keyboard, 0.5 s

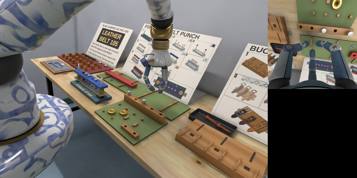R 120 270 576, 10 99 -8, -31 11 95, 23, tips 0 -19 147, 17 10 146, -17 10 147. Base. Camera 386, 4 44 90, 99 -10 0

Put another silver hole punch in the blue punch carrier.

> a32 f17 w1 i4 e3 j4
